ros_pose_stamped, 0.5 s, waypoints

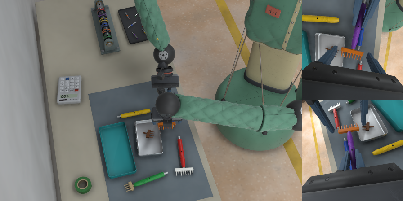R 713 -301 52, 61 32 -72, 47 -88 0, 17. L 794 -258 69, -23 -12 -97, -47 88 0, 88. Camera 1620 117 1555, -49 -26 -83, -44 90 -2
right_pose: {position: {x: 0.7133, y: -0.3009, z: 0.0525}, orientation: {x: -0.901, y: -0.223, z: -0.362, w: 0.090}}
right_gripper: {position: 0.0165}
left_pose: {position: {x: 0.7944, y: -0.2584, z: 0.0692}, orientation: {x: 0.239, y: -0.962, z: 0.030, w: 0.127}}
left_gripper: {position: 0.0885}

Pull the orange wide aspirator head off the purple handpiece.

right_pose: {position: {x: 0.7132, y: -0.3010, z: 0.0527}, orientation: {x: -0.901, y: -0.223, z: -0.362, w: 0.090}}
right_gripper: {position: 0.0000}
left_pose: {position: {x: 0.7943, y: -0.2586, z: 0.0519}, orientation: {x: 0.235, y: -0.963, z: 0.033, w: 0.127}}
